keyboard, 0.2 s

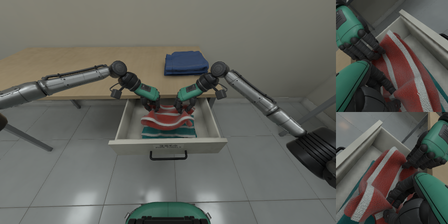R 75 391 351, -1 100 -1, -100 -1 1, 8, tips 16 39 123, 22 61 125, 5 61 125, -13 57 122, -27 58 109. L -72 392 356, 2 100 0, -100 2 1, 0, tips 15 -37 123, 16 -60 125, 7 -45 63, -11 -43 56, -22 -42 51. Base. Head 0 35. Camera 1196, 0 75 66, 100 0 0

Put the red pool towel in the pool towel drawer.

R> f22 w1 x8 L> f22 w1 x1
